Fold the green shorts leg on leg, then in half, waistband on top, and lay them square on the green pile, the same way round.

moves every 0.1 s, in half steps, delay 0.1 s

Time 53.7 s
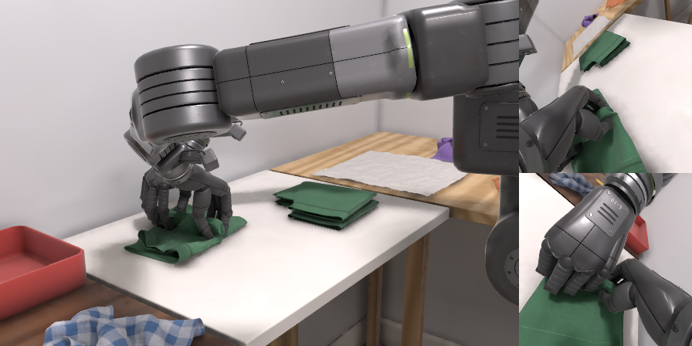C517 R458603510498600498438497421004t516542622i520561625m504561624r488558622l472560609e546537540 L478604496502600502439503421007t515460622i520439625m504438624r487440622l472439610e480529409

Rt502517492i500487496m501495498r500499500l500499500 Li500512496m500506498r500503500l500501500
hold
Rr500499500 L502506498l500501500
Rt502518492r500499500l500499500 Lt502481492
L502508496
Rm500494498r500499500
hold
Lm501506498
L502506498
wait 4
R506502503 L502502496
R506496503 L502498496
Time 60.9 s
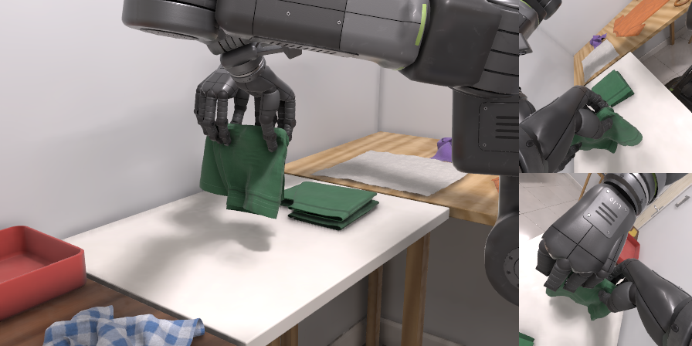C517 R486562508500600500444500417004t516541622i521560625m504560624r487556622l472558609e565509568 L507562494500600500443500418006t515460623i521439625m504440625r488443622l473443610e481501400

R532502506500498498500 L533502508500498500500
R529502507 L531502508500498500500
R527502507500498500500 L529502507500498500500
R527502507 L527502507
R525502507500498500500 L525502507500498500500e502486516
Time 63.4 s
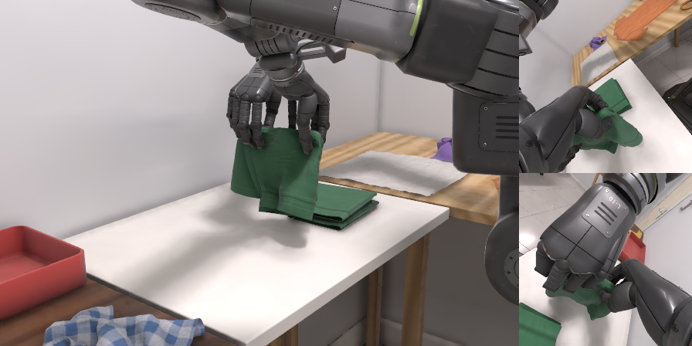C517 R500564511500600500446500416004t517541622i521560625m504560624r487556622l472558609e575509575 L521564498500600500446500416006t515460623i521439625m504440625r488443622l473443610e482496408

hold
hold
hold
hold
hold
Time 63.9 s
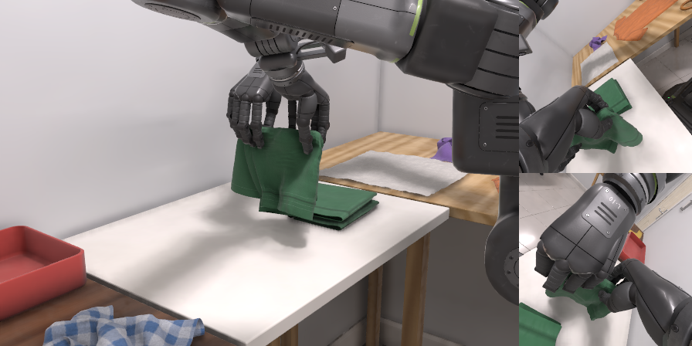C517 R500564511500600500446500416004t517541622i521560625m504560624r487556622l472558609e575509575 L521564498500600500446500416006t515460623i521439625m504440625r488443622l473443610e482496408

hold
hold
hold
hold
hold
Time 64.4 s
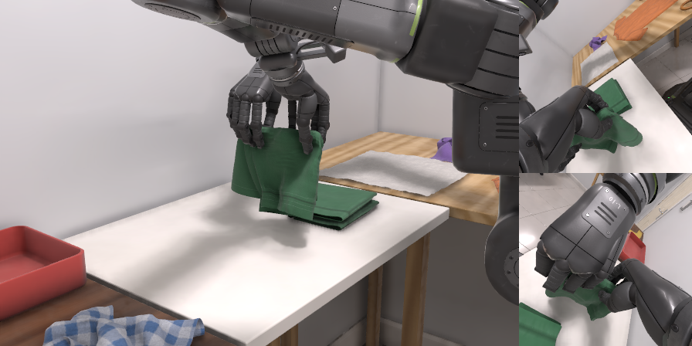C517 R500564511500600500446500416004t517541622i521560625m504560624r487556622l472558609e575509575 L521564498500600500446500416006t515460623i521439625m504440625r488443622l473443610e482496408

hold
hold
hold
hold
hold
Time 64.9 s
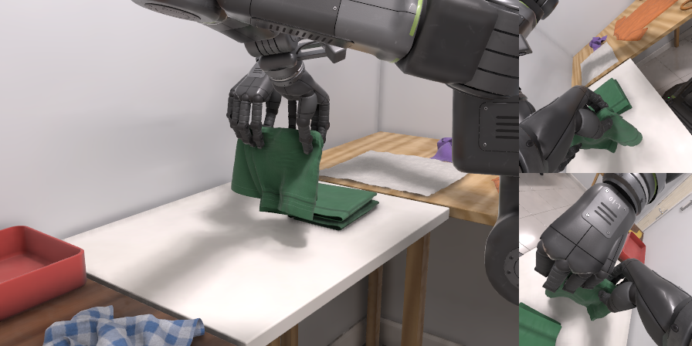C517 R500564511500600500446500416004t517541622i521560625m504560624r487556622l472558609e575509575 L521564498500600500446500416006t515460623i521439625m504440625r488443622l473443610e482496408

hold
L502500500
R504504502 L506504503
R507508507 L509508507
R511510511498500502500 L511510511
R513510514 L511510513498500502500
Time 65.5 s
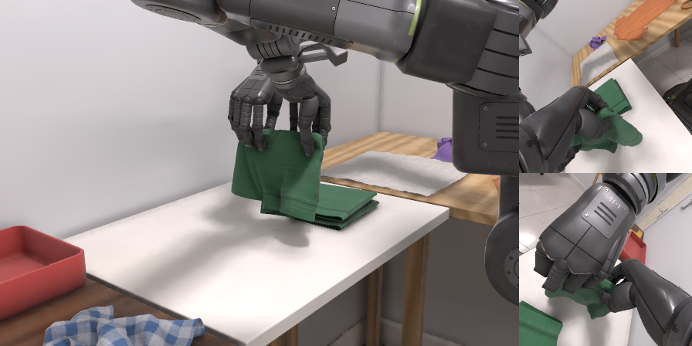C517 R501566512500600500446500416004t517541622i521560625m504560624r487556622l472558609e576510576 L522566499500600500446500416006t515460623i521439625m504440625r488443622l473443610e482497409

R513512514498500502500 L513512514
R512512516 L515510514498500502500
R514510516498500500500 L515510514
R514508516498500502500 L514508516498502502500
R514506518496500502500 L514506518498500502500e506490533
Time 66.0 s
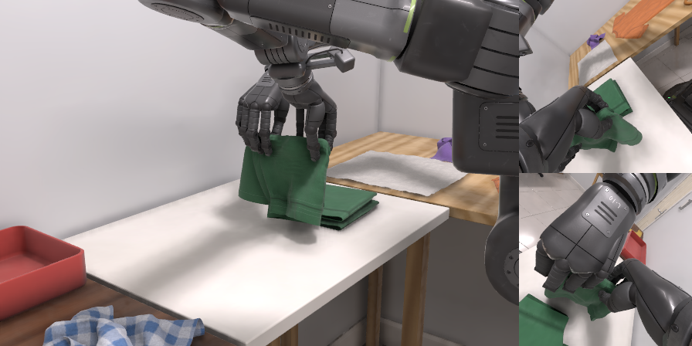C517 R504569516499600498446498416004t517541622i521560625m504560624r487556622l472558609e580513579 L525569503499600498446498416006t515460623i521439625m504440625r488443622l473443610e482497416

R514504520496500502500 L516502518498500504500
R516502522496500504500 L518502520496500504500
R518500522495500505500 L518502522494500503500
R515500524494500503500 L517500524494500503500
R515502524494500503500 L515500524495500505500
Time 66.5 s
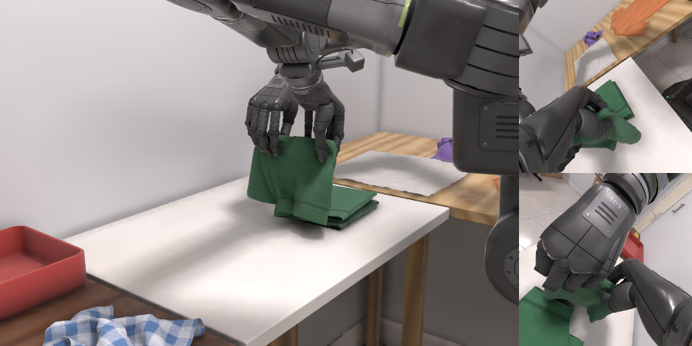C517 R508571522495600494446492416004t517541622i521560625m504560624r487556622l472558609e588516582 L529571509496600493446492416006t515460623i521439625m504440625r488443622l473443610e484495426

R515502524494500503500 L515502524495500505500
R517500524493500505500 L517502524494500503500
R517502524493500505500 L518502522494500503500
R517502524494500503500 L517502524493500505500
R516502522494500503500 L517502524493500505500e521488543
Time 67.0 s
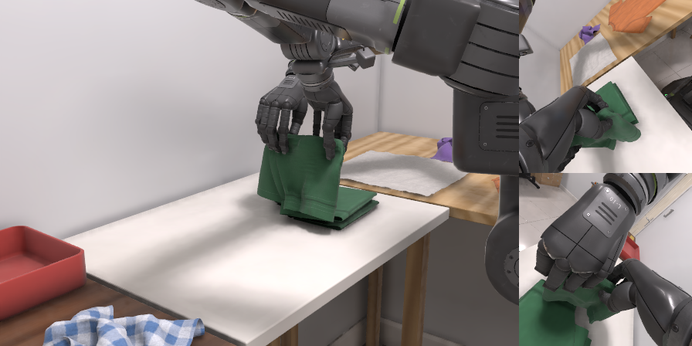C517 R512572529492599487447485417004t517542622i521560625m504560624r487556622l472558609e597520585 L533572516492599487446485417006t515460623i521439625m504440625r488443622l473443610e488493437

R515504524493500505500 L516502522493500505500
R516504522493500505500 L516504522493500505500
R516504522494500503500 L516506520493500505500
R514506520494500503500 L514506520496500504500
R512508518496500504500 L514506518496500504500
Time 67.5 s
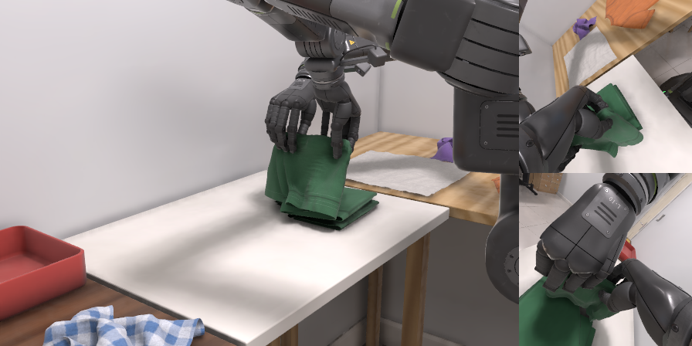C517 R516573536488597481447477418004t517542622i521560625m504560624r487556622l472558609e605523586 L537573523488597481447477418006t515460623i521439625m504440625r488443622l473443610e493492448

R512508518496500504500 L514508518496500504500
R512508518494500503500 L514508518496500504500e513516528
R512510518496500504500 L512510516496500504500e509524527
R510510515496500504500 L511510513496500504500e511522523
R511510511496500504500 L511510511496500504500e511522523
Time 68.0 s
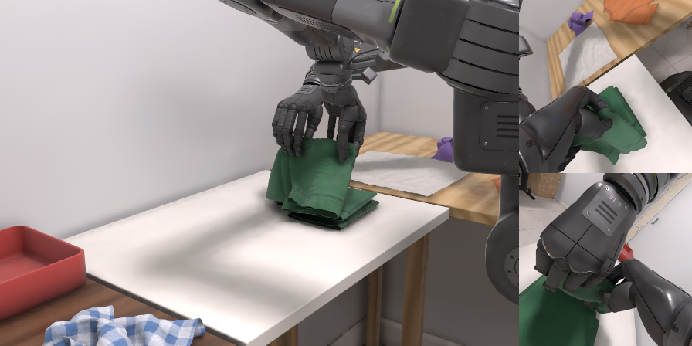C517 R519576541484596476448472419004t517542622i521561625m504560625r487556622l472558609e611527587 L540576528485596476448472420006t515460623i521439625m504440625r488443622l473443610e497496456

R511512511496500502500 L511510511496500504500e511524523
R509508511496500502500 L509508511e510520519
R507508509498500502500 L507510509498500502500e508522517
R504504502 Le505516511
hold
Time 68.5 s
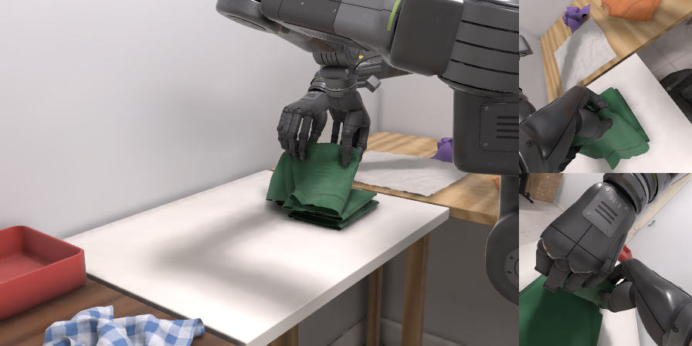C517 R521580544483595473449468420004t517542622i521561625m504560625r487556622l472558609e614529587 L542579531483595473448468421006t515460623i521439625m504440625r488443622l473443610e499502461

hold
hold
R500498498
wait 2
L498498496
hold
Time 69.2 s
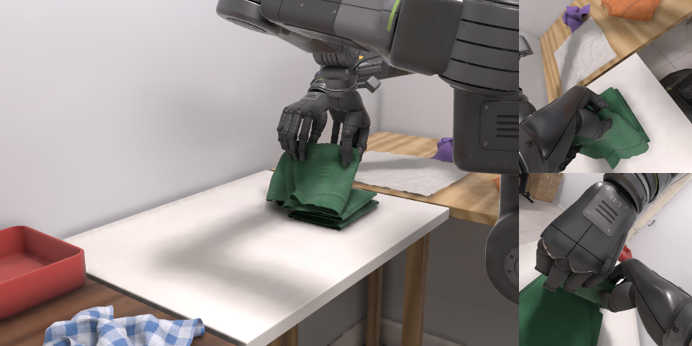C517 R521580544483595473449468420004t517542622i521561625m504560625r487556622l472558609e614529586 L542579531483595473448468421006t515460623i521439625m504440625r488443622l473443610e499502461

hold
hold
R502500500498500502500 L504500500498500502500
R504504504 L505504505e507518513
R507506507498500502500 L509506507498498502500e507522513
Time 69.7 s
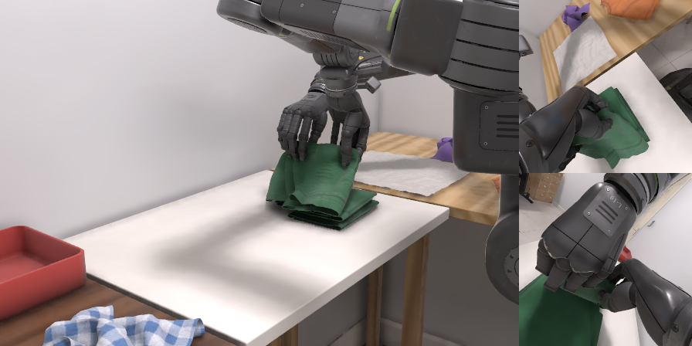C517 R521580544482594472449467421004t517542622i521561625m504560625r487556622l472558609e614529586 L542580531482594472449467421006t515460623i521439625m504440625r488443622l473443610e500502461

R509508509496500502500 L509508507498498504500e510524517
R509508511496500504500 L509508509496500504500e514522520
R511510511496500504500 L511510511496500504500e516522520
R511512511496500504500 L511512511496500504500e518526522
R511514511496500504500 L511514511496500504500e518526520
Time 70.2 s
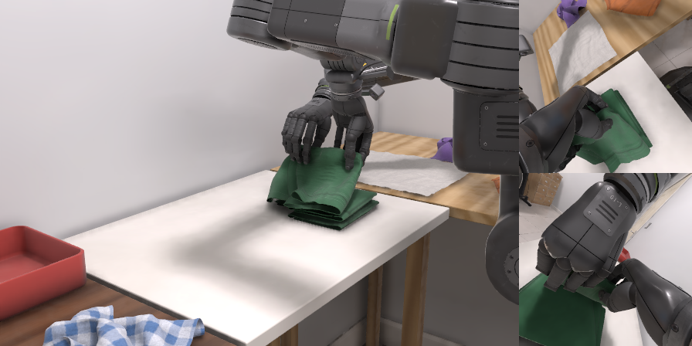C517 R523583547480593469450463422004t517542622i521561625m504560625r487556622l472558609e617531586 L544583534480593469450463422006t515460623i521439625m504440625r488443622l473443610e502508465

R509516511496500504500 L511516511496500504500e520528522
R509512511496500504500 L511514513496500504500e520522518
R509514511496500504500 L511516511496500504500e522526521
R509514511496500504500 L509514511496500504500e520522516
R509516509496500502500 L509516509496500504500e520526516
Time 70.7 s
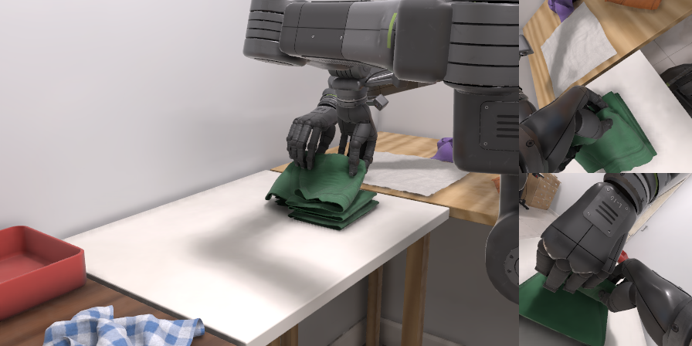C517 R525587551476590464451457424004t517542622i521561625m504560625r487556622l472558609e619534586 L547587538477591464451458424006t515460623i521439625m504440625r488443622l473443610e507515471

R507514509496500502500 L507514507496500504500e518526514
R505514507496500502500 L507514507e518524514
R505512505496500502500 L505512507498500502500e517522512
R505508505498500502500 L505508505498500502500e517522512
R504508504498500502500 L504508502498500502500e513520508
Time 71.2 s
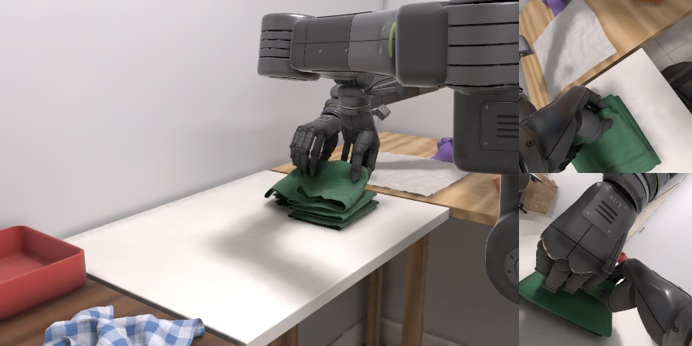C517 R527592553475589461452454426004t517542622i521561625m504560625r487556622l472558609e620537585 L548592541475589461452454425006t515460623i521439625m504440625r488443622l473443610e511522474

Le509510507
L502500498
hold
hold
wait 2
Rt500511496i500490497m500497499r500501500l500501500 Lt502485494i500510497m500505498r500501500l500498500e504514500
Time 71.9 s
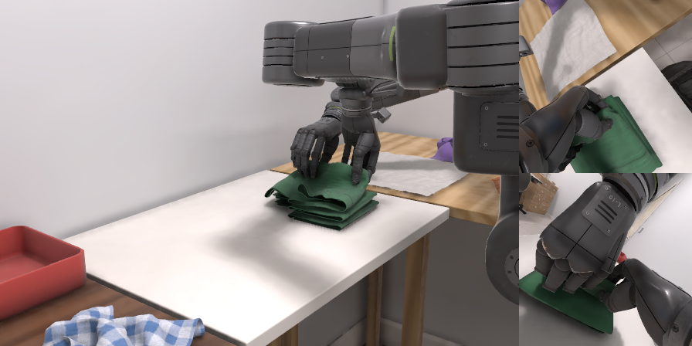C517 R527593554475588460452453426004t517542622i521561625m504560625r487556622l472558609e620537585 L549592541475588461452453426006t515460623i521439625m504440625r488443622l473443610e513524475

R502498498502500500500t499498500i500498499m500501500r500505500l500506500 Lt500499499i500502499m500499500r500496500l500494500
Rt498490502i500501500m500502500r500506500l500507500 Lt500507501i500499500r500495500e502518498
Rt498485502i500506500m500507500r500509500l500508500 Lt499513501i500493500m500493500r500490499l501493500
Rt499489502i500504501m500503501r500504500l500503500 Lt500508501i500497500m499498500r500497499l500496500e504516500
R502496498t500490500i500507500m500506500r500507500l500506500 L500498498502500500500t500510500i500494500m500494500r500494500l500492500
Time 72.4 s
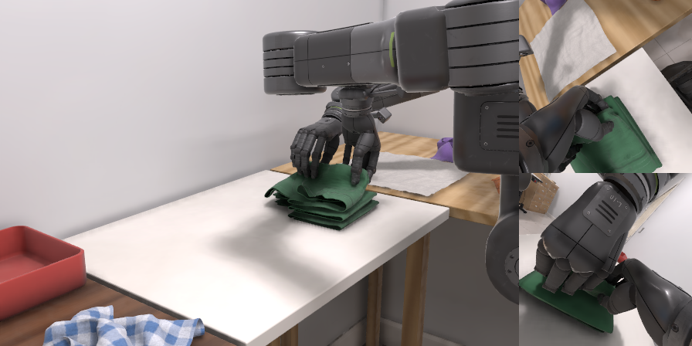C517 R528593554475588461452453426016t515532624i521563625m504563625r487563622l472565609e620537585 L549593541475588461452453426016t515468624i521437625m504437625r488437622l473437610e513527474

Rt500498500i500502500m500502500r500503500l501503500 L502498498t500503500i500498500m500498500r500498500l499496500e504518498
R502496498502500498500t500495500i500506500m500506500r500507500l501507500 Lt500506500i500493500m500493500r500493500l500492500e504518498
Rt500499500i500502500m500503500r500503500l500503500 Lt500501500i500498500m500498500r500497500l500497500
R502498500t500494500i500506500m500506500r500506500l500507500 L500498500t500506500i500494500m500494500r500493500l500493499
Rt500498500i500502500m500502500r500501500l500502500 L502498500502500498500t500502500i500498500m500498500r500498500l500498499
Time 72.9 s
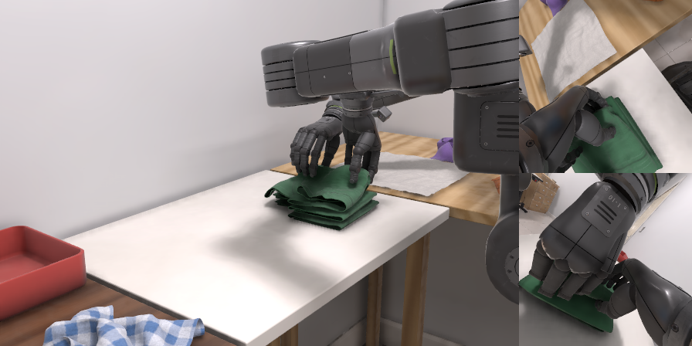C517 R528592554475589461452454425033t515523624i521570625m504571625r487571622l473573609e621537585 L549593541475589461452454425033t515477624i521429625m504429625r487429622l473427610e513531474

R502496500502500498500t500494500i500506500m500506500r500506500l500506500 L502496500t500507500i500494500m500494500r500494500l500494500
R504494500506500497500t500498500i500502500m500502500r500502500l500501500 L502496500504500496500t500502500i500498500m500498500r500498500l500498500
R504492502506500497500t500495500i500505500m500505500r500505500l500505500 L504494502506500497500t500505500i500495500m500495500r500495500l500495500
R504492504508500497500i500504500 L504492502509500495500
R505492507509500495500 L505490505509500495500
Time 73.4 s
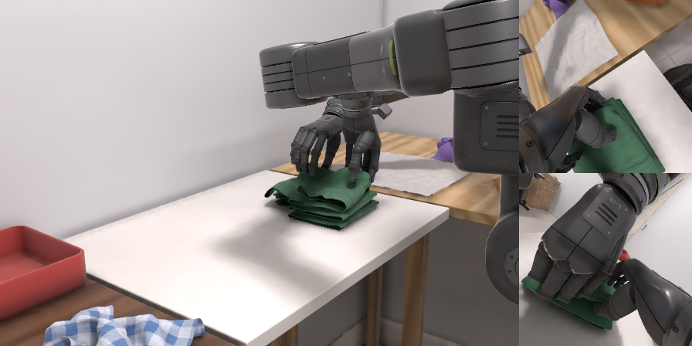C517 R528592555477590464451457424044t514517624i521576625m504576625r487577622l472579610e621535585 L549592542477590464451457424044t515483624i521424625m504424625r487423622l472421609e512532473

R505490507509500495500 L507490507509500495500
R507486507509500495500 L507488507509500495500
R507486507511500493500 L507488507511500493500
R507484509511500493500 L507486509511500493500
R509484511511500493500 L507484511511500493500
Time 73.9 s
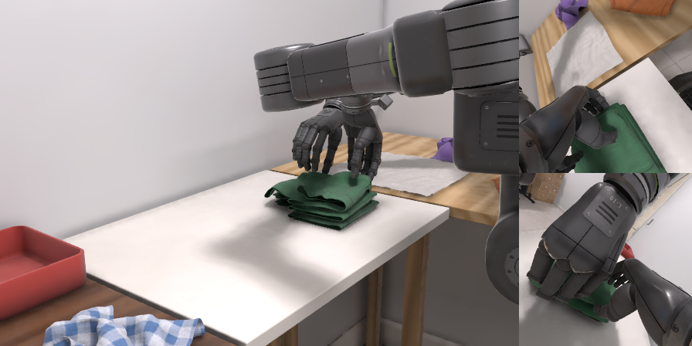C517 R530590558481594472449466421049t514515624i521579625m504579625r487579622l473582610e622532586 L551590545482594472449466421049t515485624i521421625m504421625r487421622l472418609e510533471

R509482511511500493500 L509482511511500493500
R509480509511500491500 L509480509513500493500
R505478507513500491500 L507478505513500493500
R504478502513500493500 L504478502511500493500
R502478498509500495500 L502478500509500493500
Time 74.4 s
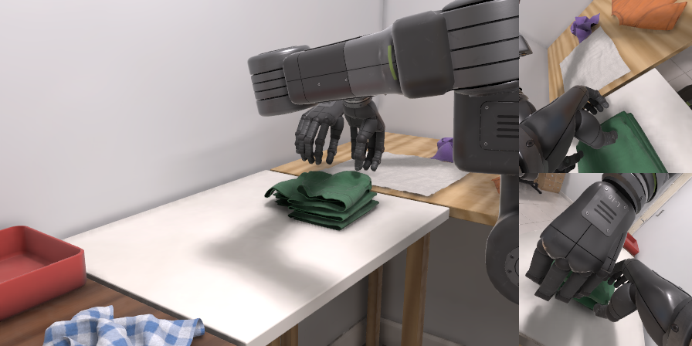C517 R532586562488598482447478418049t514515624i521579625m504579625r487579622l473582610e623528587 L553586549488598482448478418049t515485624i521421625m504421625r487421622l472418609e508533469

R502476498507500495500 L500476498509500493500
R500472496507500495500 L498474496509500495500
R499472494509500495500 L499472494506500497500e487484492
R497470494506500497500 L499470494506500497500e487474494
R497470492506500497500 L497470492506500497500e485474490
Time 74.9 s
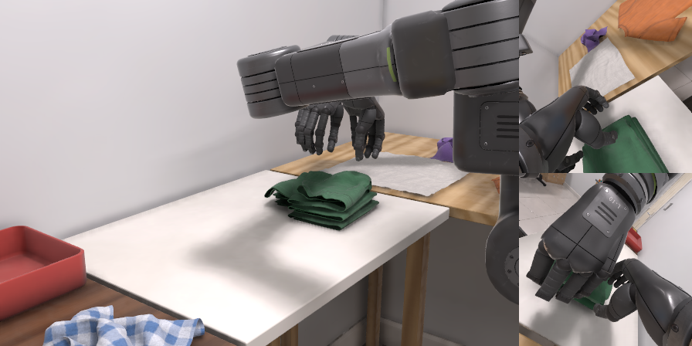C517 R533580562493599490446487417049t514515624i521579625m504579625r487579622l473582610e622525587 L554580549493599489447487416049t515485624i521421625m504421625r487421622l472418609e505532466

R497470492506500497500 L497472490506500497500e485476490
R495472491506500497500 L497474490504500496500e487478490
R497482494 L497482494e495488495
Le500496500
hold
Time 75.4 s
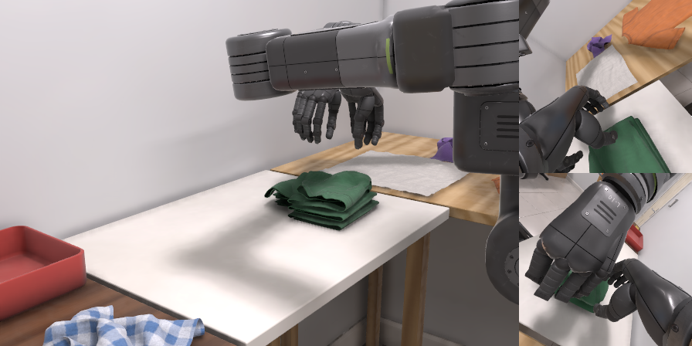C517 R531573561496600495446493416049t514515624i521579625m504579625r487579622l473582610e620522587 L553573548496600494446493416049t515485624i521421625m504421625r487421622l472418609e501526464

hold
R502492498t501497500i500502500m500502500r500502500l500502500 L495492489502500498500t500502500i500498500m500498500r500498500l500498500
R504488498500502498500t501492500i500507500m500508500r500508500l500508499 L488484482502498498500t500508500i500492500m500493500r500492500l500493500
R504486500t500487500i500512500m500513500r500513500l500511498 L483480476t500513500i500487500m500487500r500487500l501491499
R506486503502502498500t500484500i500516500m500516500r500516500l500512496 L481478474502496498500t500516500i500484500m500484500r500485500l501490497
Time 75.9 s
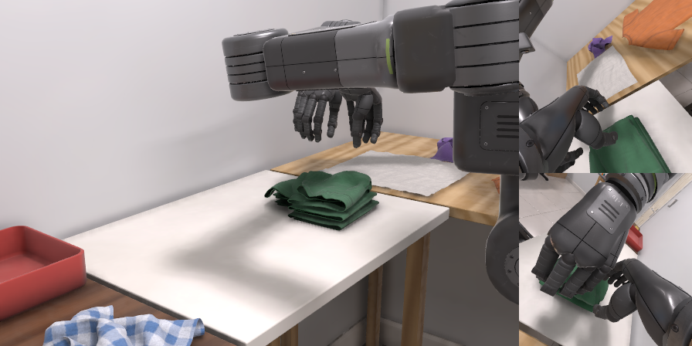C517 R532572561496600494445493416056t515512624i521582626m504582625r487582622l472585609e621521587 L551572546496600495447494416055t515488624i521418625m504418625r487417622l472415609e499526462

R505484505502504498500t500483499i500516500m500517500r500514499l500511496 L477476471504496498500t500517499i500485500m500483500r500487500l500489496e475478471
R507482505502504498500t500486498m500514500r500511499l500510495 L475474469502496498500t501514499i499490500m500486500r500489500l499489495e474472467
R507482505502504498500i500507499r500508500 L472474465502496498500i500493499r500492500l499492496
R509482505502506498500r500506500l500504498 L470474462502496498500r500494500l500495497
R509480505504506498500l500501500 L466476460504494498500t500501500
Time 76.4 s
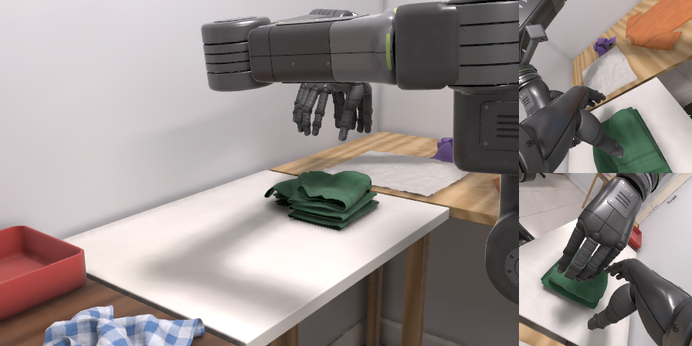C517 R534568563498600496443495418096t515489623i521604625m504606626r487604622l472602603e622520587 L545566539498600497450496414096t515512623i521397625m504395626r487397622l473400605e492522453

R509478507504504498500l500501500 L466478460504494496500
R511480507502504498500 L465482458502494496500
R511480507502506498500 L463484457502494498500l499498499
R511480507502506498500 L463488457502490500500
R511480509502508498500 L461490457500488500500
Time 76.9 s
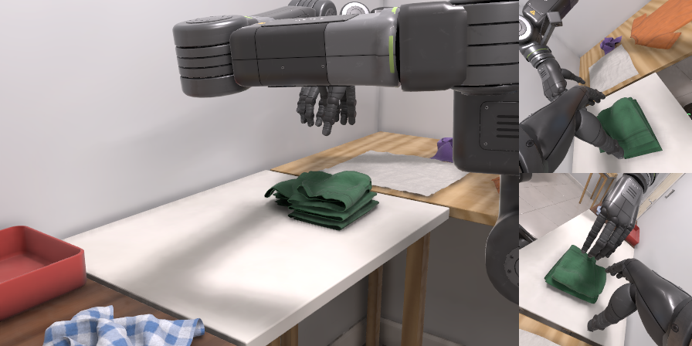C517 R536564565499600499439498421096t515488623i521604625m504606626r487607622l472603603e626518587 L535561528500600500455500411096t515513623i521395624m504394626r487393622l473397603e485521439

R513482510502510498500 L461492457498486500500e484490450
R513482508500514498500 L461492457500486500500e486488450
R511482507500514500500 L462492459500486500500
R511482509500514500500 L462494461500488500500
R511484509500514500500 L464494464500488500500
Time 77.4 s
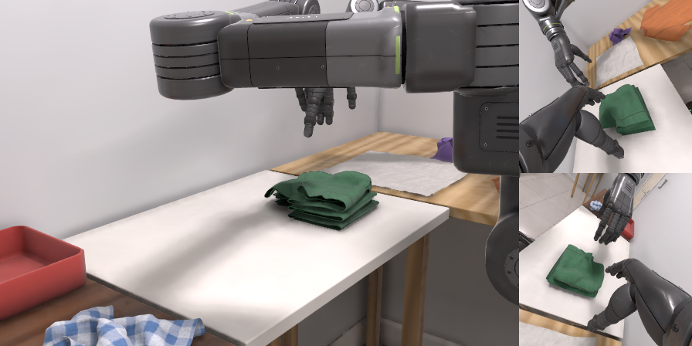C517 R539559568500600499431500428096t515488623i521604625m504606626r487607622l472603603e630517587 L524559518500600501466501406096t515512623i521395624m504394626r487393622l472395602e481520425

R511488507500512500500 L468496466500488500500
R511488505500510500500 L469496470498490500500
R509488505500510500500 L473498473498492500500
R509490505502508500500 L477498475500492500500
R508492503502506500500 L482498480500494500500
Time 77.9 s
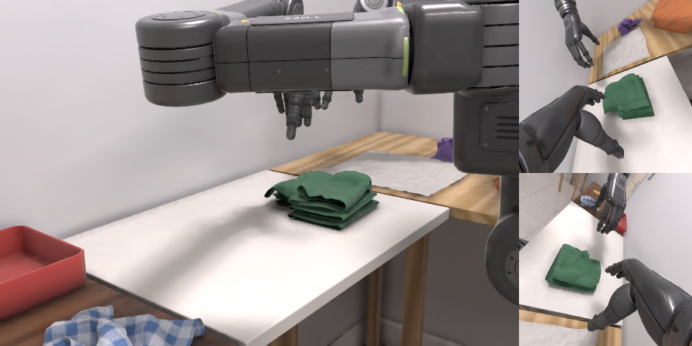C517 R542556571500600499423500436096t515488623i521604625m504606626r487607622l472603603e635516586 L515558510500600500476500403096t515512623i521395624m504394626r487393622l472395602e479520414

R504494500500504500500 L489498489
hold
L500498498
hold
hold
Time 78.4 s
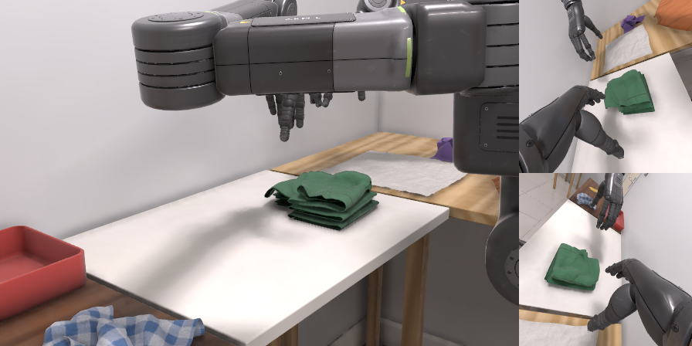C517 R543556572500600499421500438096t515488623i521604625m504606626r487607622l472603603e636516585 L513558507500600500479500402096t515512623i521395624m504394626r487393622l472395602e479520411

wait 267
Li500499500
Lt517489503i500493497m500497499r500499500
Lt547461497i502483492m500485497r499492497l499498499
Lt558432479i504470481m500473492r498484494l496497498
Lt535415459i505470478m501465484r496472483l492490492
Lt494422455i504478480m501472482r497475482l490484485
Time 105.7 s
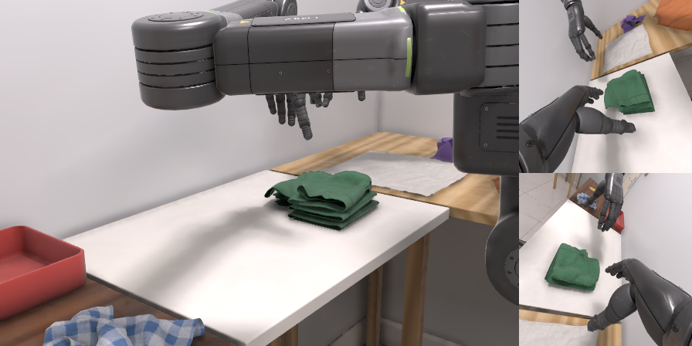C517 R543556572500600499421500438096t515488623i521604625m504606626r487607622l472603603e636516585 L513558507500600500478500402083t564475619i523377616m504377622r486384619l470394601e479520411

Lt478451471i502491490m500485488r498482485
Lt483479486i500496495m500492492r499490491l496492492
Lt491493496i500499499r499496496l498496496
Lt496498500i500501500r499498498l499500499
Li500501501
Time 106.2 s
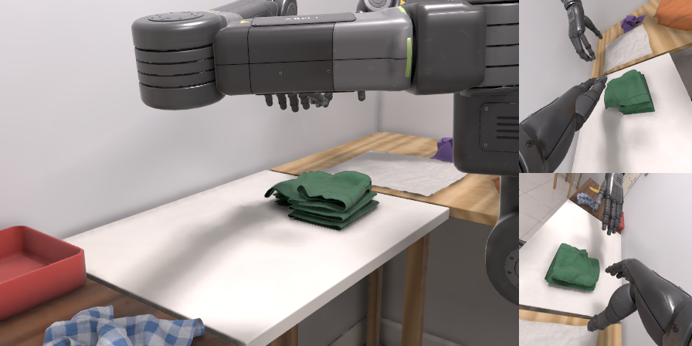C517 R543556572500600499421500438096t515488623i521604625m504606626r487607622l472603603e636516585 L513558507500600500478500402030t558397574i527355596m504348603r483356598l461380589e479520411

Ll499497496
Lt501501500
Lt501500500
Lt500500499
Lt499499500
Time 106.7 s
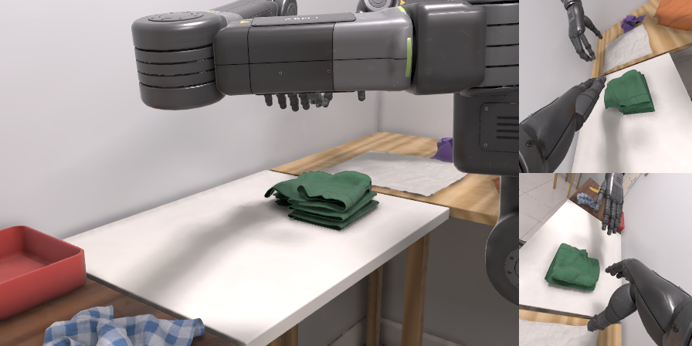C517 R543556572500600499421500438096t515488623i521604625m504606626r487607622l472603603e636516585 L513558507500600500478500402030t556397574i527356597m504347602r482355597l460380588e479520411

hold
hold
hold
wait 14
L509508505504502498500
L518520514508504499500
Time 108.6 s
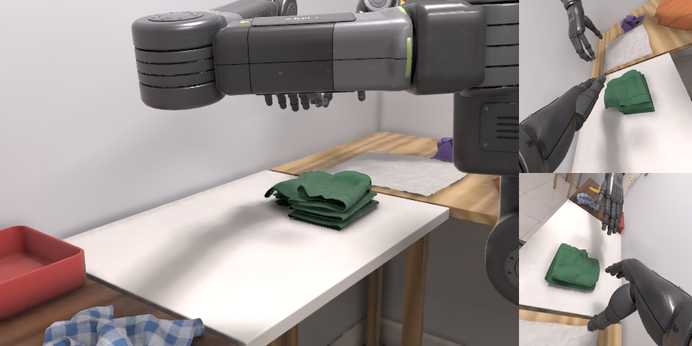C517 R543556572500600499421500438096t515488623i521604625m504606626r487607622l472603603e636516585 L513558507500600500478500402029t555396574i527356597m504347602r482355597l460380588e479520411

L524528521508506497500
L527532523511508495500
L529536528513508495500
L531540528513508495500e506534519
L533542530513510495500e508536519
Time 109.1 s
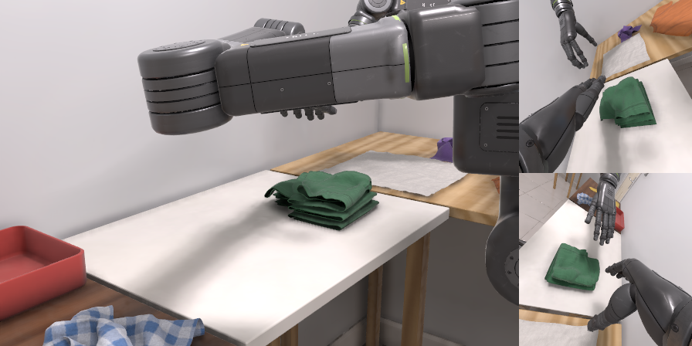C517 R543556572500600499421500438096t515488623i521604625m504606626r487607622l472603603e636516585 L520567515504599509472510404029t555396574i527356597m504347602r482355597l460379588e480528415

L535544530515512496500e512544519
L535544532517512494500e514548518
L535546532517510494500e514548518
L533548530519512494500
L531544528519512494500
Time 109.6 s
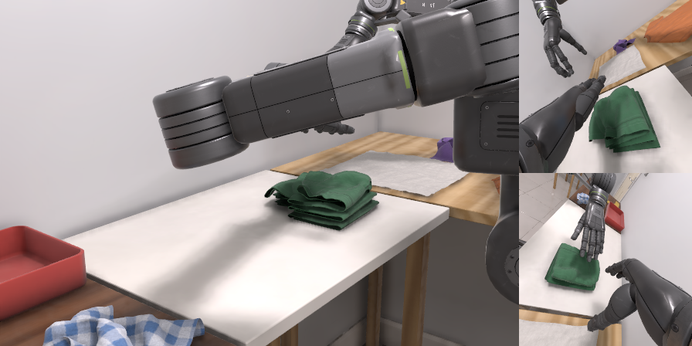C517 R543556572500600500421500438096t515488623i521604625m504606626r487607622l472603603e636515585 L529580524511597522464525410029t555396574i527356597m504347602r482355597l460379588e483539420

L527544525519512492500
L526544521519514492500
L518542516519514492500
L515540514519512494500
L511536511513508495500
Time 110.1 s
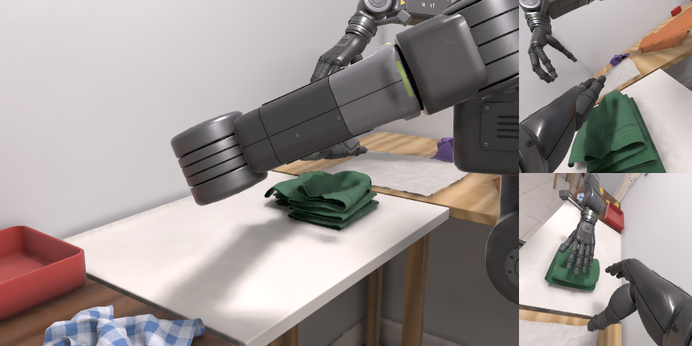C517 R543556572500600500421500438096t515488623i521604625m504606626r487607622l472603603e636516585 L536592531521591536455542421029t555396574i527356597m504347602r482355597l460379588e488551422

L509534511506504497500
L509532509504502498500
L509530507
L507526505502502500500
L505526505
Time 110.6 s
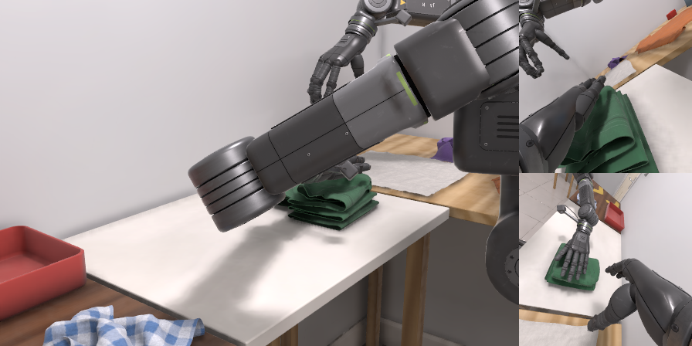C517 R543556572500600500421500438096t515488623i521604625m504606626r487607622l472603603e636516585 L539601535525588540454547425029t555396574i527356597m504347602r482355597l460379588e493559424

L505524505
L504520504502500498500
L502516500
L502516500502502500500
L502512500502502500500
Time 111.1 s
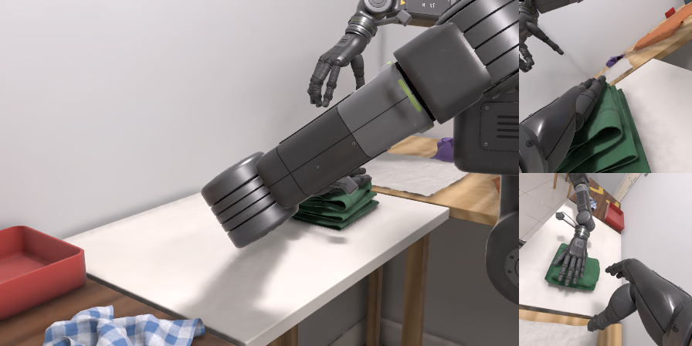C517 R543556572500600499421500438096t515488623i521604625m504606626r487607622l472603603e636516585 L540607536526588541454548426029t555396574i527356597m504347602r482355597l460379588e497565425

L502510500
L500508498
L500506498502500500500
L500502498
L500500498
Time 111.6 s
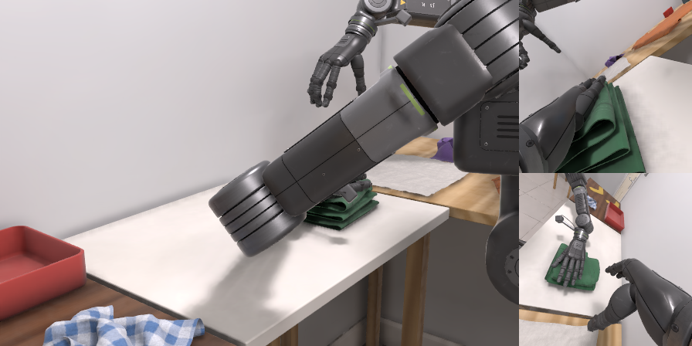C517 R543556572500600500421500438096t515488623i521604625m504606626r487607622l472603603e636516585 L540610536526587542453549427029t555396574i527356597m504347602r482355597l460379588e499567425

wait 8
L500500498
L500502498
L500502498
L500502498
L500502498
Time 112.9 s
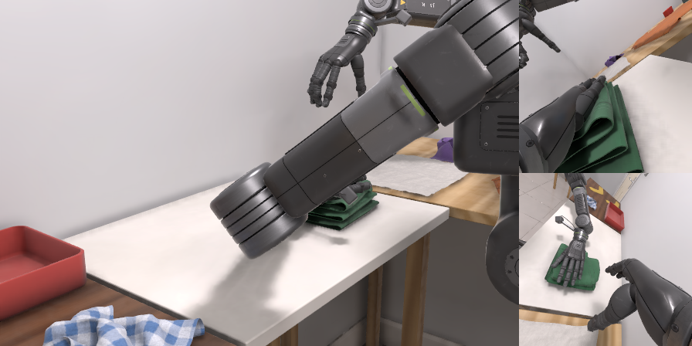C517 R543556572500600500421500438096t515488623i521604625m504606626r487607622l472603603e636516585 L540611536526587542453549427029t555396574i527356597m504347602r482355597l460379588e500568425

L500502498l500498497
hold
L500502498
Lt501500500
L500502498l499498496
